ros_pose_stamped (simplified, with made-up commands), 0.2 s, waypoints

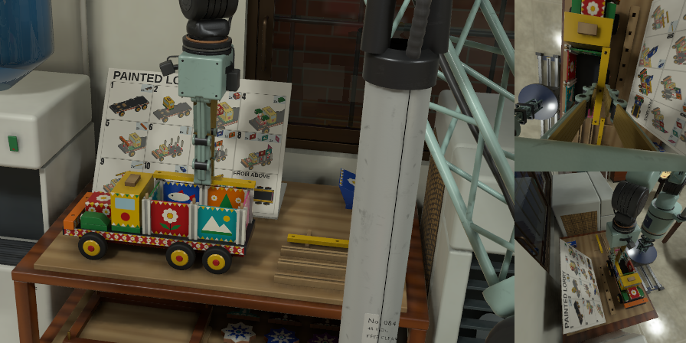R 714 520 172, 0 1 -100, 100 0 0, 17. Camera -606 243 756, 91 12 -40, 15 -99 4
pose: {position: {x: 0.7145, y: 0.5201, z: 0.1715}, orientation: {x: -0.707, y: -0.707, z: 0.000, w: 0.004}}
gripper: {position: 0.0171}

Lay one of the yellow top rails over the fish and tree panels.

pose: {position: {x: 0.7145, y: 0.5201, z: 0.1665}, orientation: {x: -0.705, y: -0.710, z: 0.000, w: 0.000}}
gripper: {position: 0.0090}
